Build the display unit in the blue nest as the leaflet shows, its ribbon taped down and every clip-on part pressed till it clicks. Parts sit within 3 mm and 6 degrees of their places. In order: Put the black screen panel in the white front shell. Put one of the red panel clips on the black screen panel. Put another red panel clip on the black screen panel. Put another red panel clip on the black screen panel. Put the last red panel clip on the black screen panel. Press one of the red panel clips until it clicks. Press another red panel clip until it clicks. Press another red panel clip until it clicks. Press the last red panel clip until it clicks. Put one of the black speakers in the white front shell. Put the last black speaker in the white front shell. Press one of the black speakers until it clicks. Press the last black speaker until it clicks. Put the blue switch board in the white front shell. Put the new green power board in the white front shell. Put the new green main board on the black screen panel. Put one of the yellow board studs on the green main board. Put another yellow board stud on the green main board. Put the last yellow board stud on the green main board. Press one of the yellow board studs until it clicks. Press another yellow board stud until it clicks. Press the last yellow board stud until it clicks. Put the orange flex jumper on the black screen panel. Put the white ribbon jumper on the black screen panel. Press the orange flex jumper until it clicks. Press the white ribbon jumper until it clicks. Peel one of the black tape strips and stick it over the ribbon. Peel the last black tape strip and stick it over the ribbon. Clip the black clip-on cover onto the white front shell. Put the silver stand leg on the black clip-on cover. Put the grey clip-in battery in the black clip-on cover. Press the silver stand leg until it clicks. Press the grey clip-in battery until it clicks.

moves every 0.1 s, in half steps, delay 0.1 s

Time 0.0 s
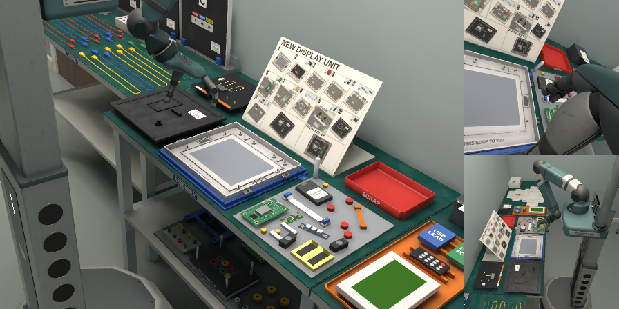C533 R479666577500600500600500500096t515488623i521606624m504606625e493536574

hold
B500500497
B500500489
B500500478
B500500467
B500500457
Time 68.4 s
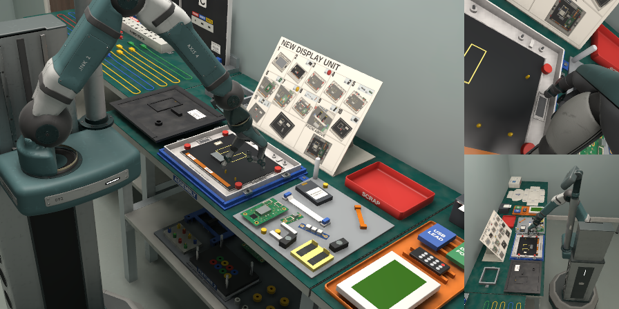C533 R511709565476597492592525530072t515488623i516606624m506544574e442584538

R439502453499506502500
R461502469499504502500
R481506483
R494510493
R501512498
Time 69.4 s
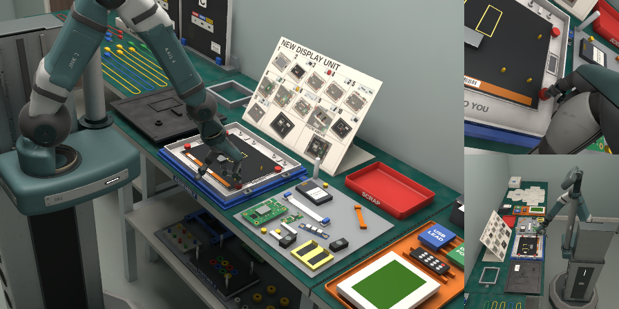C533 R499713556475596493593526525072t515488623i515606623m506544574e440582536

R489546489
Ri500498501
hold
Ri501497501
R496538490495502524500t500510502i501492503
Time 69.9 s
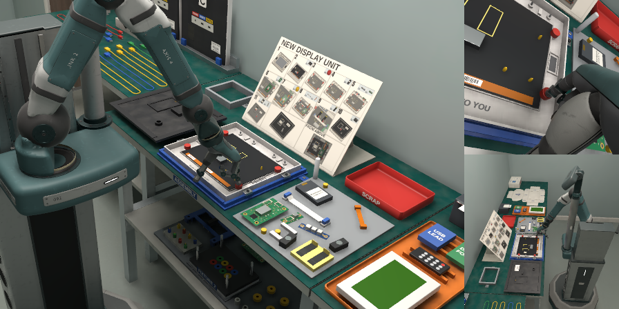C533 R499714556478597494594523526073t515488623i514607623m506544574e439582536

R500516496496502516500t500517502i501486503
R510494498499502508500t500516501
R525480480502514505500t500511500i501488502
R540474460506528500500t500510499i500487500
R555482445511538494500t500514500i500489500
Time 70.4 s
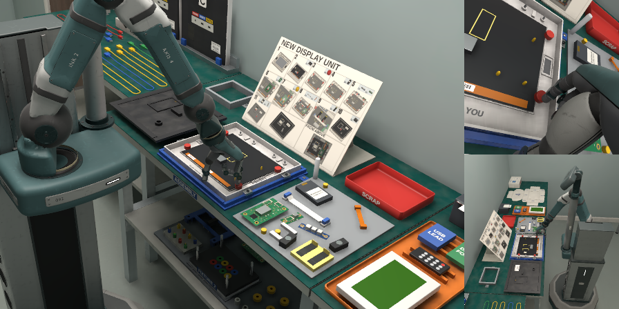C533 R502711554478598498596522519048t515506625i515594626m506544574e438581534

R567494437513544490500t500516500i500489500
R570500430514546486500i500488500
R573500428515546485500t500502500i500488500
R574500427516546483500t500501500i500489500
R574500425517544481500t500502500i500495500
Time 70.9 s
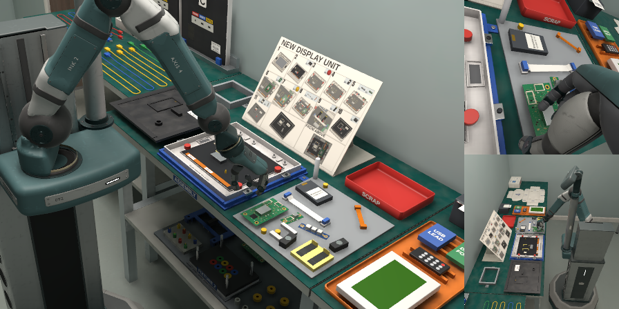C533 R521709538492598518597511480024t515521625i515575626m506544574e445585527

R578500422517544479500t500501500
R579502420520544478500t500504499i500496499m500500498
R580502421521542476500t500501500i500497500m500500501
R583502420521542476500t500503499i500495499m500500498
R584502418521540474500t500502500i500499500m500500501
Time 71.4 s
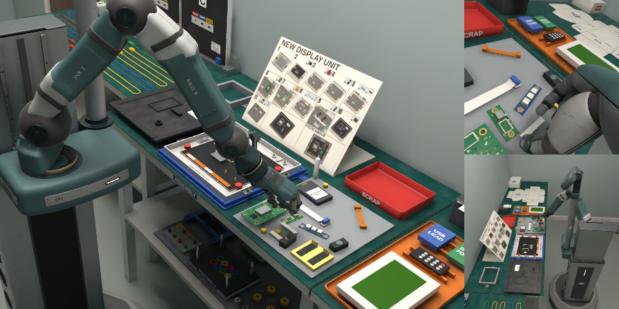C533 R544709518521592533583501444018t515524624i515570625m506543573e456593519

R585502416522538472500t500499500i500501500m500500501
R584504418522536472500
R579508424521532474500
R559516440517524479500t500499500
R538522460511516485500
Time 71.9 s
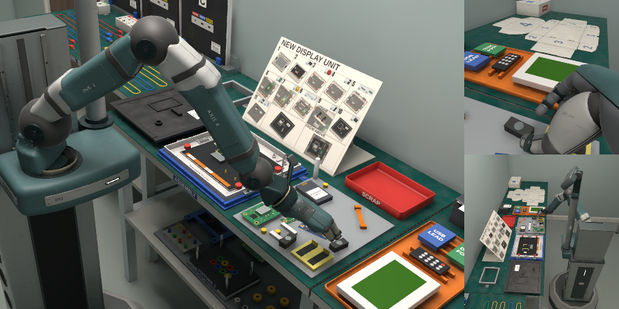C533 R568710498552576539560500420018t515523624i515570625m506543574e467606511

R517516479506508492500
hold
R499500497
hold
hold
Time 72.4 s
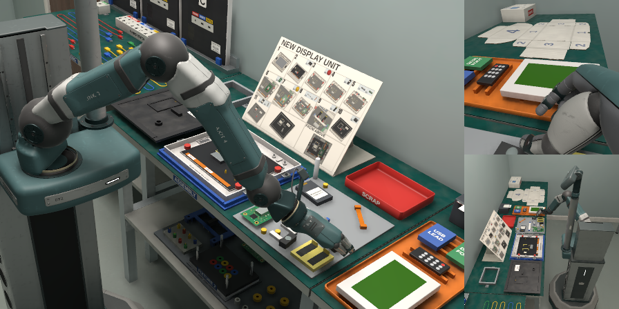C533 R571713495558572539556500417019t515523624i515570625m506543574e469609509

hold
B496500500
B484500500
B468500500
B455500500
B449500500
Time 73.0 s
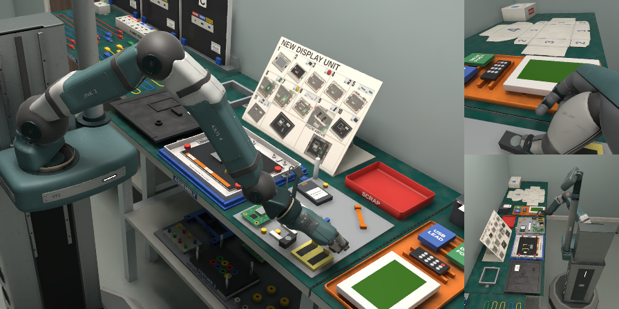C533 R566713502558572539556500417019t515523624i515570625m506543574e462609519

B450500500
B458500500
B471500500
B487500500
hold
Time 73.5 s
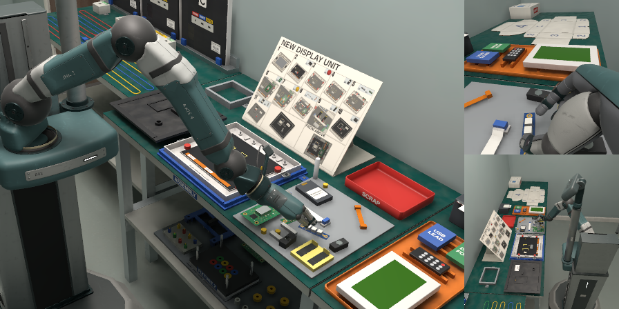C533 R552713520558572539556500417019t515523624i515570625m506543574e450609534

hold
R524500469500504500500 B499500500
R544500440500508500500
R550502432499508502500
R543500438499506502500
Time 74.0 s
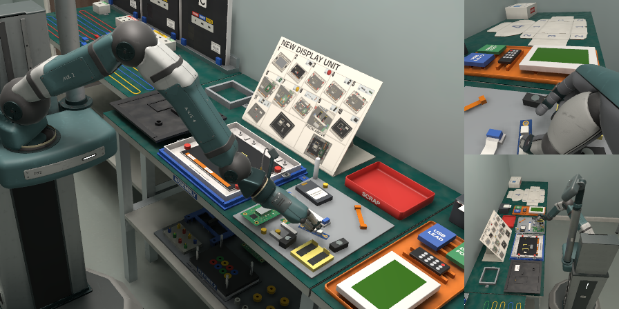C533 R558713511559572537553500415019t515523624i515570625m506543574e453614531

R524500462500504500500
hold
R500498496
R499498497
hold
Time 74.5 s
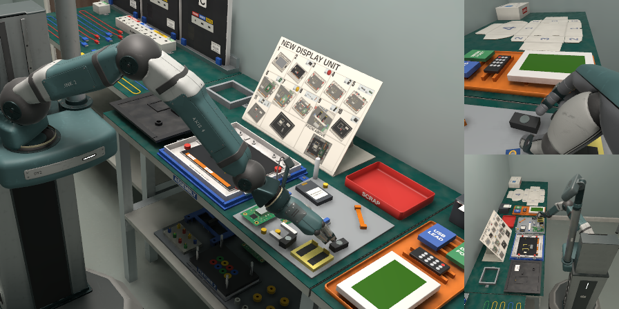C533 R563713505559572535551500414019t515523624i515570625m506543574e454617529

hold
R518506499
R536514497499498502500
R542520498498496504500
R536518497
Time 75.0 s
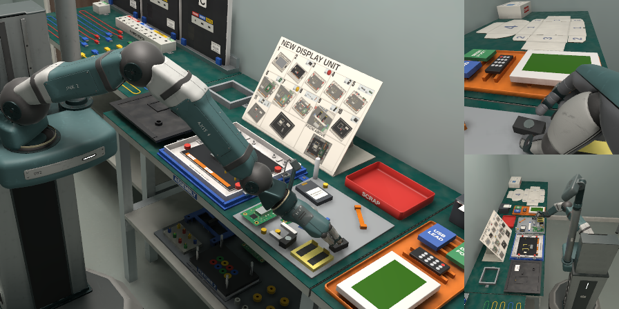C533 R569716504558573536552500415019t515523624i515570625m506543574e457623528

R521524496
R508530497
R501522498
hold
hold
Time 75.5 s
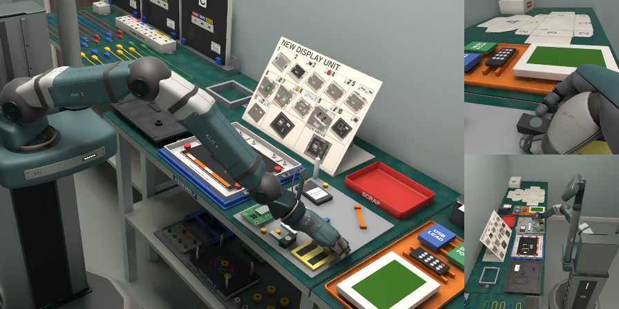C533 R572721504558573536552500415019t515523624i515570625m506543574e459629528

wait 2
Rt500505500i500496500
hold
Ri500496500
Rt500504500i500496500
Rt500503500i500496500
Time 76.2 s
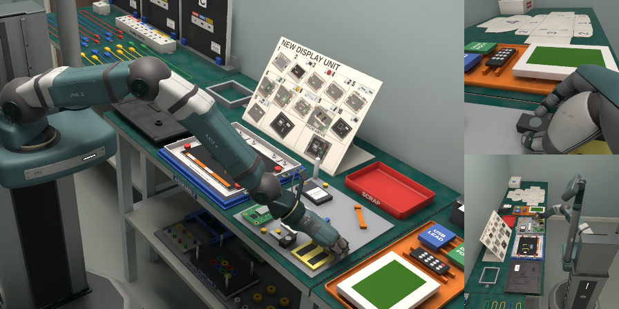C533 R572721504558573536552500415012t515528624i515566625m506543574e459629528

Rt500503500i500495500
Rt500503500i500495500
Rt500501500i500497500
Rt500503499i500497499m500500499
Rt501505498i501495498m500500497
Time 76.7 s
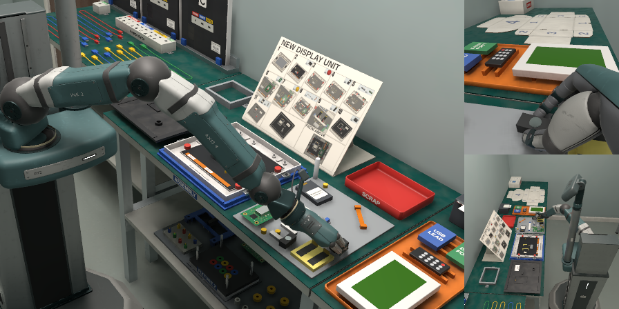C533 R572721504558573536552500415008t515530624i515562626m506543574e459629528

R500498500
R500484500t500507499i501494499m500500497
R499470502m500500497
R505478515500498500500m500500497
R513492527500494500500m500500497
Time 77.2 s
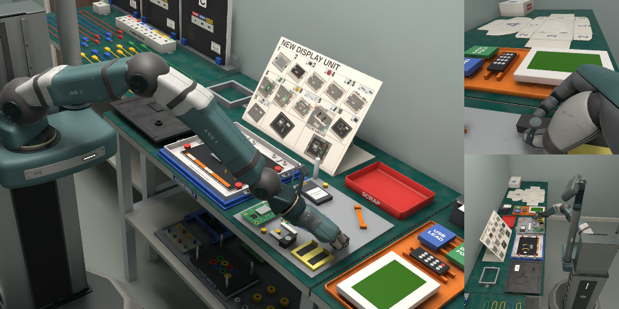C533 R572717505558573536553500415007t515531624i516562626m506544569e458627529

R517500533500494500500
R515504532500494500500i501494498m500500497
R508516518
R502526505
R500520500
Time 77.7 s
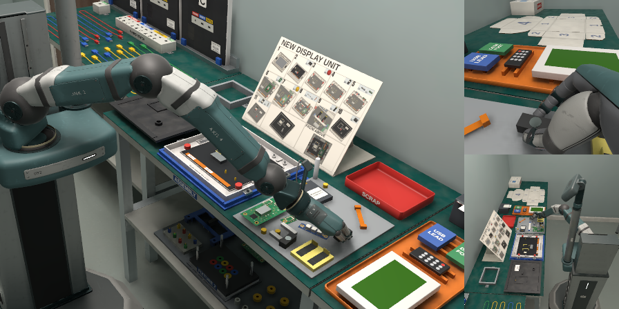C533 R575720511556574538556500417007t515531624i516562626m507544566e460630531

hold
hold
Rt500504499i500495499
Rt500501500i500498500
R500498500t500499500i500501500
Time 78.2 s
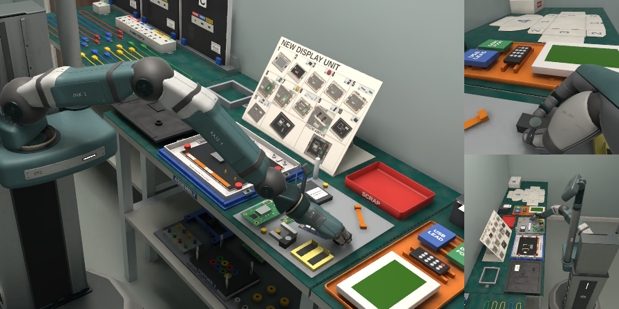C533 R575721511556574538556500417007t515531625i515562626m507544566e460631531

Rt500497500i500503500
R500498500t500495500i500505500
R498494499t500484499i500517499m500499503
R498478499t500483500i500518500m500500505
R496462505m500500506
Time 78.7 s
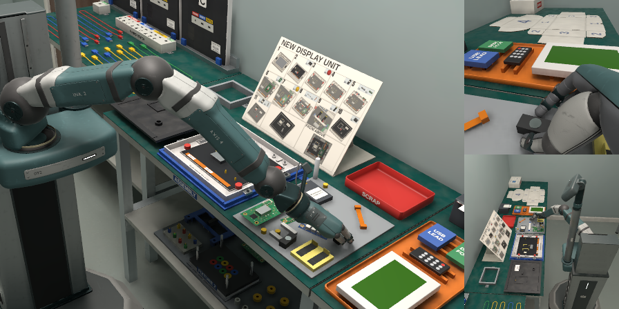C533 R575720511556574538556500417022t515521624i516573626m507543567e460630531

R480460528494492504500m500501505
R458468554488484508500m500500504
R440478577483476510500
R430490592480470511500
R426496601478468511500
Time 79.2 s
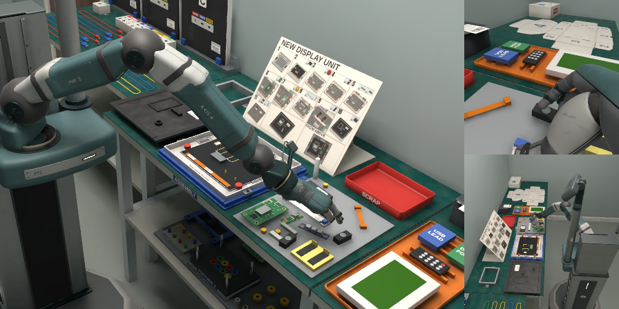C533 R563712527545582537569495428037t515511625i516582626m507543574e453613538

R422498604478466511500
R422498606478464512500
R423498607478462512500
R423500609478462511500
R420500610479460509500
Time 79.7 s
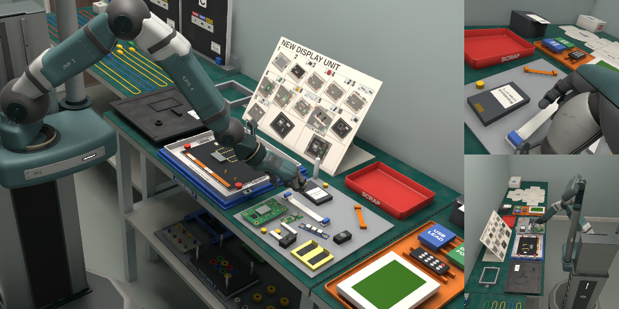C533 R541712554525592530589490456037t515511625i516583626m507543574e444600549

R420500610479458509500
R422500611479456509500
R422500611479456509500
R420500610478454506500
R420500610479452504500
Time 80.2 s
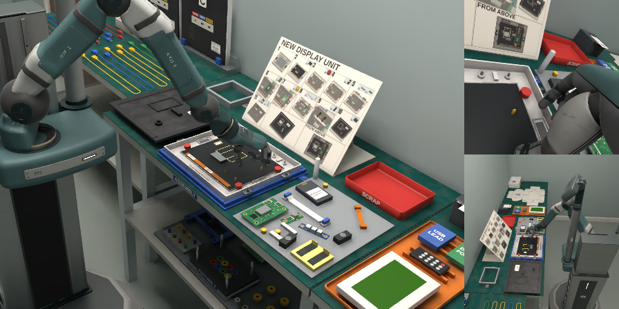C533 R519712581509598517600491497037t515511625i516583626m507543574e435591560

R421498608479452504500
R422500606481452503500
R422500604481452503500
R426500601482452501500
R431500595485456500500
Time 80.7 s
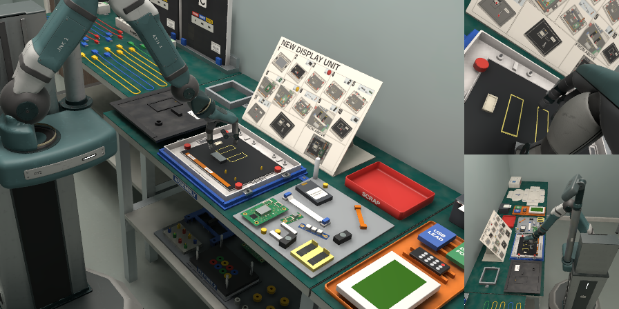C533 R498712607504600501591496542037t515511625i516583626m507543574e426587571

R443500576487464499500
R458500554491474501500
R476500531496486500500
hold
R498500506
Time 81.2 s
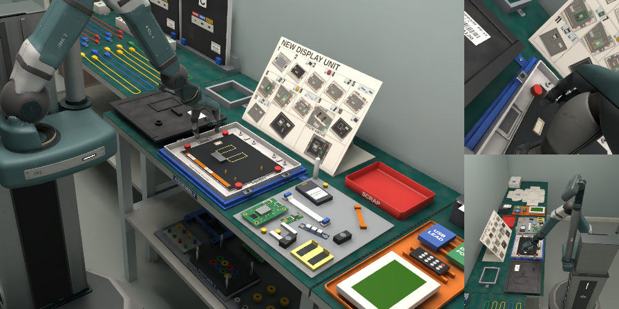C533 R489712618505600494580500560037t515511625i516583626m507543574e423587575

hold
hold
hold
R500500500 B502500500
B507500500
B515500500
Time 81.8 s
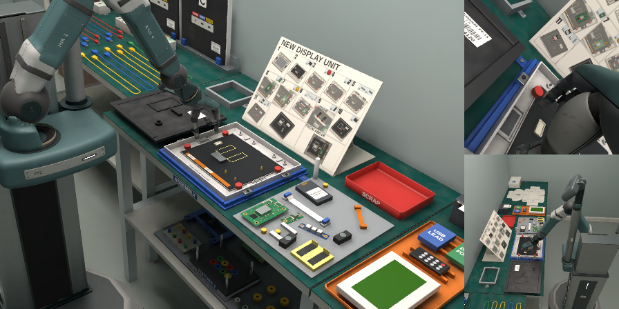C533 R489712618505600494580500559037t515511625i516583626m507543574e424587574

B523500500
B530500500
B537500500
B544500500
B550500500
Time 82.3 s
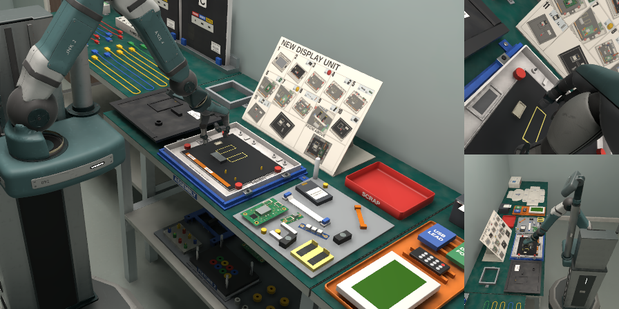C533 R499712606505600494580500559037t515511625i516583626m507543574e434587560

B555500500
B559500500
B563500500
B567500500
B569500500
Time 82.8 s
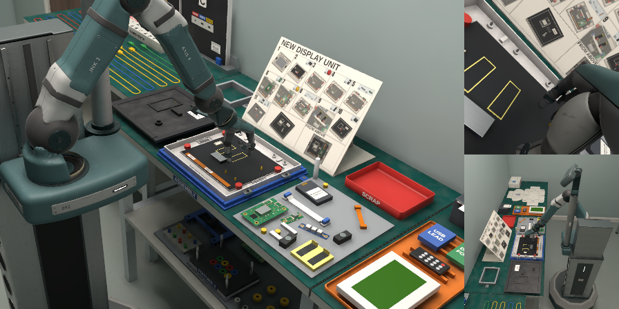C533 R518712580505600494580500559037t515511625i516583626m507543574e454587534

B570500500
B571500500
B570500500
B569500500
B566500500
